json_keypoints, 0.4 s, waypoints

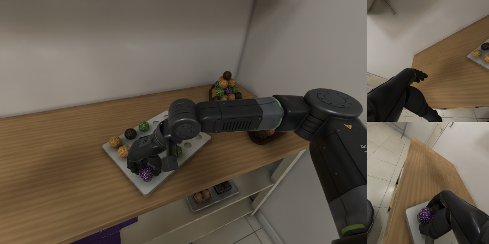R 416 8 44, 0 0 -100, 31 95 0, 26, tips 15 18 124, 15 72 126, 6 44 72, -10 40 64, -21 40 58. L 318 283 242, 0 0 -100, -88 -48 0, 96, tips 15 12 123, 21 -106 124, 4 -106 125, -13 -107 122, -28 -104 102. Base. Head -15 33. Camera 139 -21 451, 74 -21 -63, -25 -97 3
{"right": {"points": [416.0, 7.8, 164.0, 408.9, -13.6, 44.0, 423.1, 29.6, 44.1], "thumb": [14.9, 17.5, 124.2], "index": [15.2, 72.2, 125.5], "middle": [6.1, 43.8, 71.8], "ring": [-9.8, 40.2, 63.7], "little": [-21.0, 39.6, 58.0]}, "left": {"points": [317.8, 283.3, 362.0, 266.9, 255.2, 242.1, 368.7, 310.7, 241.9], "thumb": [15.1, 12.0, 123.1], "index": [21.1, -105.7, 124.2], "middle": [4.0, -106.2, 125.3], "ring": [-12.5, -106.9, 121.5], "little": [-28.1, -104.4, 102.2]}, "base": [0.0, 0.0, 0.000], "head": [-0.255, 0.570]}

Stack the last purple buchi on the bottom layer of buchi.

{"right": {"points": [423.1, -29.5, 199.0, 415.0, -42.1, 79.0, 431.0, -16.9, 79.0], "thumb": [15.4, 26.2, 123.4], "index": [16.3, 63.7, 123.9], "middle": [6.1, 43.9, 67.9], "ring": [-9.8, 40.2, 59.5], "little": [-20.9, 39.8, 55.1]}, "left": {"points": [317.6, 283.4, 362.0, 266.7, 255.3, 242.0, 368.6, 310.9, 241.9]}, "base": [0.0, -0.1, 0.000], "head": [-0.257, 0.570]}
